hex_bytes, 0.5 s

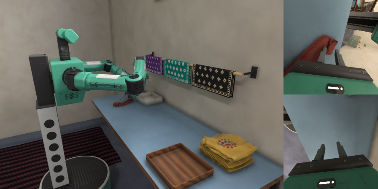R -15 404 1379, 0 100 1, 89 -1 46, 40. L -202 591 1651, -77 58 -27, -55 -81 -20, 29. Base. Camera 637, -1 31 95, 100 3 0

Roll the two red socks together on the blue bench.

800800800800800800A287FD7E773C800800800B10800800800
